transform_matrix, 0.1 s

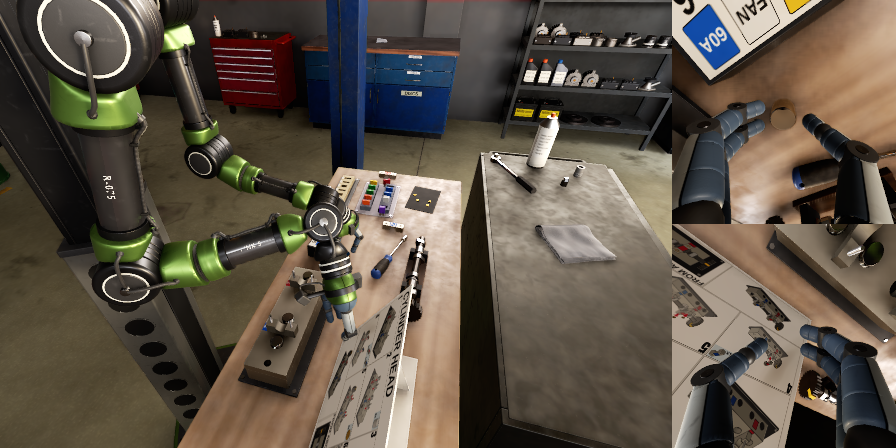R 337 -291 978, -1 0 -100, -17 99 0, 36, tips 0 -27 145, 12 26 147, -12 26 147. L 445 72 834, 0 0 -100, 96 29 0, 41, tips 0 30 146, 12 -29 147, -12 -29 147. Base. Camera 238 -724 1599, 17 77 -62, 97 -24 -2
right matrix: -0.986 -0.169 -0.005 0.337 -0.169 0.986 -0.004 -0.291 0.006 -0.003 -1.000 0.978; gripper: 0.036; thumb: 0.000 -0.027 0.145; index: 0.012 0.026 0.147; middle: -0.012 0.026 0.147
left matrix: -0.293 0.956 -0.002 0.445 0.956 0.293 -0.002 0.072 -0.001 -0.003 -1.000 0.834; gripper: 0.041; thumb: 0.000 0.030 0.146; index: 0.012 -0.029 0.147; middle: -0.012 -0.029 0.147
base: 0.000 0.000 0.000

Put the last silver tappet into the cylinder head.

right matrix: -0.986 -0.169 -0.006 0.337 -0.169 0.986 -0.003 -0.291 0.007 -0.002 -1.000 0.978; gripper: 0.035
left matrix: -0.293 0.956 0.000 0.445 0.956 0.293 -0.002 0.073 -0.001 -0.001 -1.000 0.830; gripper: 0.042
